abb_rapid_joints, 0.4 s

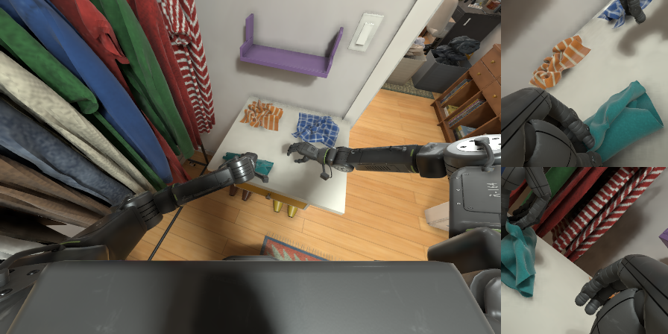R joints 80 48 -131 83 56 27 23, 544 -166 879, 28 38 -88, 52 71 47, 30, tips 13 18 105, 18 61 105, 3 61 105, -10 61 102, -23 63 92. L joints 36 20 -69 100 4 -71 59, 497 8 865, 12 -3 -99, -97 23 -12, 3, tips 13 -33 104, 17 -49 105, 3 -48 105, -11 -43 102, -23 -45 92. Torso joints 798. Base. Head 0 57. Camera 124 26 1456, 54 -1 -84, 0 -100 2
T_ROB_R: MoveAbsJ [80.4,48.2,-131.1,83.4,55.9,27.4,23.2], vmax, fine, tool0;
T_ROB_R: g_MoveTo 29.9;
T_ROB_R: Set_thumb [12.8,18.1,104.7];
T_ROB_R: Set_index [17.7,60.7,105.2];
T_ROB_R: Set_middle [3.3,60.5,105.2];
T_ROB_R: Set_ring [-10.3,60.7,102.5];
T_ROB_R: Set_little [-23.0,62.7,91.9];
T_ROB_L: MoveAbsJ [36.2,20.5,-68.8,100.4,3.7,-71.0,59.0], vmax, fine, tool0;
T_ROB_L: g_MoveTo 2.6;
T_ROB_L: Set_thumb [12.8,-33.1,104.1];
T_ROB_L: Set_index [17.2,-48.5,105.0];
T_ROB_L: Set_middle [3.2,-48.2,104.7];
T_ROB_L: Set_ring [-10.6,-43.0,102.4];
T_ROB_L: Set_little [-23.3,-44.6,92.0];
Set_torso [797.8];
Set_base [0.0,0.0,0.0];
Set_head [0.1,57.3];

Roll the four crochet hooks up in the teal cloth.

T_ROB_R: g_MoveTo 30.4;
T_ROB_R: Set_thumb [12.7,17.4,104.3];
T_ROB_R: Set_index [17.4,61.4,105.2];
T_ROB_R: Set_middle [3.3,61.1,105.8];
T_ROB_R: Set_ring [-10.8,60.6,102.4];
T_ROB_R: Set_little [-22.9,62.6,91.9];
T_ROB_L: MoveAbsJ [37.7,17.2,-69.6,97.8,4.9,-74.1,60.8], vmax, fine, tool0;
T_ROB_L: g_MoveTo 3.2;
T_ROB_L: Set_thumb [12.8,-32.5,104.1];
T_ROB_L: Set_index [17.3,-47.7,105.0];
T_ROB_L: Set_middle [3.2,-47.6,104.6];
T_ROB_L: Set_ring [-10.6,-42.9,102.4];
